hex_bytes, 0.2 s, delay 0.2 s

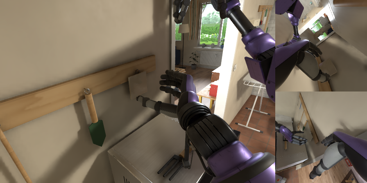R 296 -1 776, 0 100 0, -100 0 2, 168, tips 26 -19 216, 37 182 218, 7 183 219, -22 184 213, -49 181 180. L 45 284 594, -71 0 71, -71 0 -71, 125, tips 26 -6 218, 37 -158 220, 7 -157 219, -22 -158 213, -48 -161 189. Camera 501, -4 42 91, 100 9 0

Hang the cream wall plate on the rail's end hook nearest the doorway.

8008008008008008000008008008008008008008008008008008008008008008008058046F7800800800419800800800800800800800800800800800800800800800
